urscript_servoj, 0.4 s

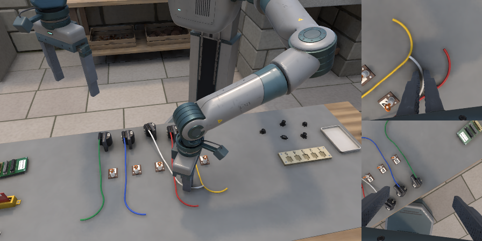R joints 95 10 -78 64 -91 103 -126, 721 -40 1093, 0 0 -100, 0 -100 0, 128. L joints 86 39 -105 79 90 -71 -38, 692 307 834, 0 0 -100, 98 20 0, 9. Torso joints 721. Camera 1080 513 1498, -63 -38 -68, -52 85 1
servoj([1.6548, 0.1825, -1.3699, 1.1151, -1.5946, 1.8005, -2.2044]) # right
rq_move(0) # right
servoj([1.4977, 0.6849, -1.8402, 1.3764, 1.5697, -1.2463, -0.6659]) # left
rq_move(236) # left
set_torso([0.721])

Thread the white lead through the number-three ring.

servoj([1.6548, 0.1818, -1.3700, 1.1133, -1.5947, 1.8004, -2.2056]) # right
servoj([1.5003, 0.6833, -1.8376, 1.3739, 1.5747, -1.2520, -0.6732]) # left
rq_move(254) # left
